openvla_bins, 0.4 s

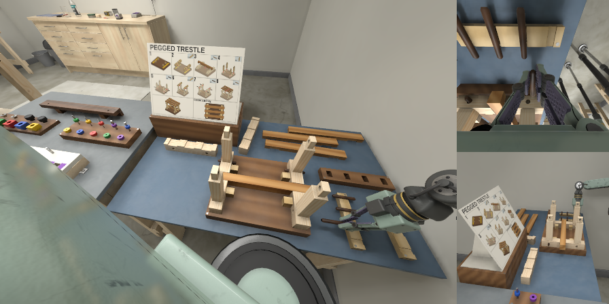R 370 220 472, -30 59 75, -18 74 -65, 11. Base. Head 31 49. Camera 574, 0 -66 -75

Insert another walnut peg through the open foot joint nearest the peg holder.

108 122 139 128 128 128 0 128 128 128 128 128
